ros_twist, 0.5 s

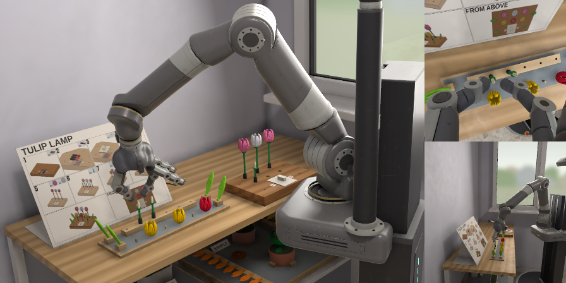R 592 122 926, 18 -26 -95, -60 -80 11, 15, tips 0 -20 176, 30 124 157, 0 18 178, -30 125 157. Base. Camera -342 1381 1608, 45 -83 -33, -89 -46 -6

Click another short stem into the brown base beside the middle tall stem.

twist: {linear: {x: 0.000, y: 0.002, z: -0.047}, angular: {x: 0.02, y: 0.00, z: 0.00}}
gripper: {position: 0.014}
thumb: {thumb_x: 0.000, thumb_y: 0.005, thumb_z: 0.000}
index: {index_x: 0.000, index_y: 0.000, index_z: 0.000}
middle: {middle_x: 0.000, middle_y: -0.003, middle_z: 0.000}
ring: {ring_x: 0.000, ring_y: 0.000, ring_z: 0.000}
cmd_vel: {linear: {x: 0.000, y: 0.000}, angular: {z: 0.000}}
